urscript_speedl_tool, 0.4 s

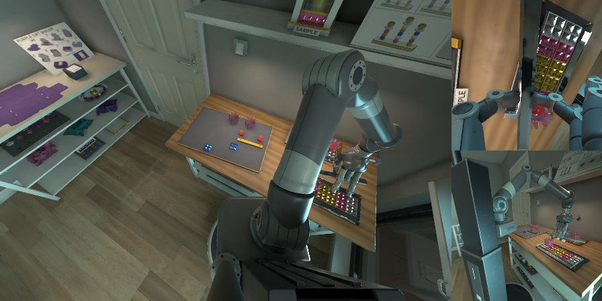R 558 712 296, -5 98 -17, -24 -18 -95, 18, tips 0 -23 158, 30 108 170, 0 18 161, -30 96 176. Camera 824, 0 85 53, 100 0 0

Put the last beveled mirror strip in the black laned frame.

speedl(in_tool([0.046, -0.009, 0.145, -0.02, -0.09, 0.54]), a=5)
rq_move(250)
set_thumb([0.000, 0.000, 0.000])
set_index([0.000, 0.000, 0.000])
set_middle([0.000, 0.000, 0.000])
set_ring([0.000, 0.000, 0.000])
